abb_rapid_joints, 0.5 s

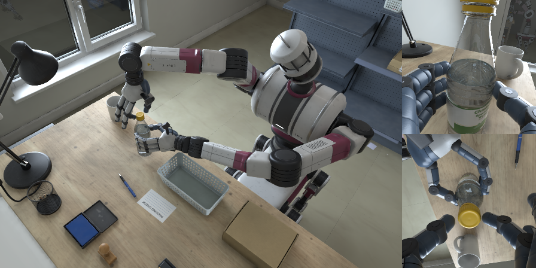R joints 152 -17 -62 75 -134 91 139, 601 -390 225, 0 -1 -100, 99 -13 0, 34, tips 0 -27 144, 23 79 144, 0 25 147, -23 79 144. L joints 114 -14 71 72 -25 16 41, 601 -384 114, 34 -93 -12, -94 -34 0, 50, tips 0 36 144, 23 -31 147, 0 -32 147, -23 -33 146. Torso joints 122. Camera 1063 276 979, -53 -42 -74, -66 75 4
T_ROB_R: MoveAbsJ [152.4,-16.9,-62.0,75.5,-134.3,91.1,139.3], vmax, fine, tool0;
T_ROB_R: g_MoveTo 34.0;
T_ROB_R: Set_thumb [0.0,-27.1,144.1];
T_ROB_R: Set_index [23.0,79.1,144.5];
T_ROB_R: Set_middle [0.0,24.5,146.6];
T_ROB_R: Set_ring [-23.0,79.0,144.5];
T_ROB_L: MoveAbsJ [114.0,-13.8,71.1,71.6,-25.4,15.7,41.0], vmax, fine, tool0;
T_ROB_L: g_MoveTo 50.5;
T_ROB_L: Set_thumb [0.0,35.8,143.9];
T_ROB_L: Set_index [23.0,-31.4,146.6];
T_ROB_L: Set_middle [0.0,-32.4,146.7];
T_ROB_L: Set_ring [-23.0,-33.0,146.5];
Set_torso [122.2];

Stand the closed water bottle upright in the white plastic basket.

T_ROB_R: MoveAbsJ [152.7,-5.8,-64.0,60.1,-138.5,98.0,140.4], vmax, fine, tool0;
T_ROB_R: g_MoveTo 55.4;
T_ROB_R: Set_thumb [0.0,-37.7,145.1];
T_ROB_R: Set_index [23.0,101.4,130.2];
T_ROB_R: Set_middle [0.0,35.9,146.6];
T_ROB_R: Set_ring [-23.0,101.8,129.5];
T_ROB_L: MoveAbsJ [120.2,-11.5,70.8,75.5,-20.8,15.6,42.0], vmax, fine, tool0;
T_ROB_L: g_MoveTo 35.8;
T_ROB_L: Set_thumb [0.0,12.2,137.8];
T_ROB_L: Set_index [23.0,-18.1,143.6];
T_ROB_L: Set_middle [0.0,-18.0,143.6];
T_ROB_L: Set_ring [-23.0,-19.4,143.5];
Set_torso [123.6];
